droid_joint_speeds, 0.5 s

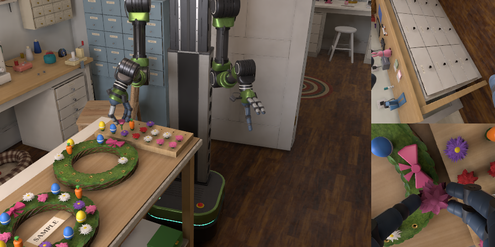R joints -15 13 110 -25 -90 -146, 558 -143 1018, -1 0 -100, -89 45 1, 28, tips 0 -22 145, 12 23 147, -12 22 147. L joints 30 -8 132 0 -108 0, 459 439 1048, 72 41 -56, -49 -28 -83, 126, tips 0 75 145, 12 -74 147, -12 -74 147. Torso joints 706. Base. Camera 1920 541 1795, -85 -24 -47, -27 96 0

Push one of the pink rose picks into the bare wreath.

[0.47, 0.24, -0.38, 0.32, 0.28, -0.42, 0.89, 0.000, 0.000, 0.000, 0.000, 0.000, 0.000, 0.000, 0.000, 0.000, 0.00, 0.00, 0.00, 0.00, 0.00, 0.00, 0.00, 0.000, 0.000, 0.000, 0.000, 0.000, 0.000, 0.000, 0.000, 0.000, 0.000, 0.000, 0.000, 0.000]
